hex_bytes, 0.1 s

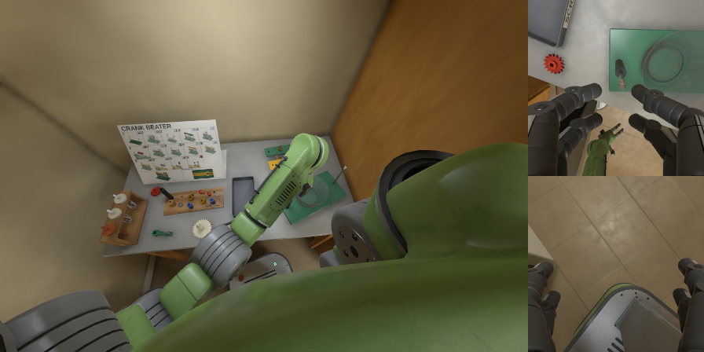R 311 1095 -167, 37 88 -29, -49 -8 -87, 126, tips 18 -74 147, 18 74 147, -18 74 147, -18 -74 147. L 108 595 269, 0 100 1, 89 0 46, 30, tips 19 23 146, 18 -23 146, -18 -23 147, -18 23 147. Base. Head -20 60. Camera 1661, 0 87 50, 100 0 0

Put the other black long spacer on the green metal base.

80080080080080080000080080080080080080080080080080080080087A73A7FE800800800C2B800800800800800800800800800800800800800800800800800
